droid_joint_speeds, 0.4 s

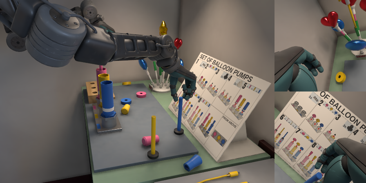R joints 44 30 -61 71 32 -47 35, 650 -178 925, 0 0 -100, 99 16 0, 26, tips 15 26 124, 24 67 126, 6 67 125, -10 40 66. L joints -3 13 2 119 -8 -86 36, 477 351 1014, 0 -1 -100, -81 -58 1, 56, tips 15 -11 125, 23 -82 126, 6 -83 125, -10 -40 66. Torso joints 532. Base. Camera 280 -912 1285, 25 89 -38, 96 -27 -1

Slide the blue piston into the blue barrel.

[-0.01, -0.03, 0.00, -0.06, -0.01, 0.04, -0.01, 0.73, 0.000, 0.000, 0.000, 0.000, 0.000, 0.000, 0.000, 0.000, 0.000, 0.000, 0.000, 0.000, 0.00, 0.00, 0.00, 0.00, 0.00, 0.00, 0.00, 0.41, 0.000, 0.000, 0.000, 0.000, 0.000, 0.000, 0.000, 0.000, 0.000, 0.000, 0.000, 0.000, 0.000, 0.000, 0.000, 0.000]
